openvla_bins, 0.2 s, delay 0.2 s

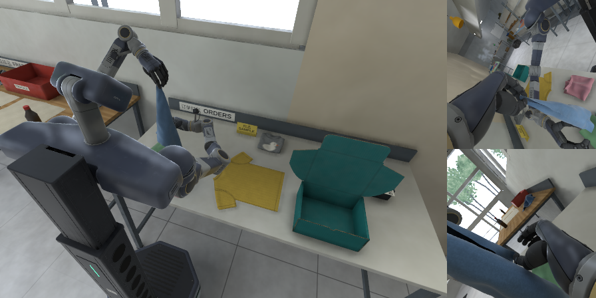R -323 -117 1240, -87 40 -30, -49 -59 64, 28, tips 15 25 124, 21 69 125, 4 69 125, -13 69 122, -27 71 109. L -286 -285 1022, 30 72 63, -62 -36 70, 0, tips 15 -41 122, 21 -55 124, 4 -55 125, -12 -51 122, -27 -54 110. Base. Camera 923, 4 -75 -66

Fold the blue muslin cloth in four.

128 128 128 128 128 128 76 128 128 128 128 128 128 128 128 128 128 128 128 128 128 128 128 128 128 128 128 128 0 128 128 128 128 128 128 128 128 128 128 128 128 128 128 128 128 128 128
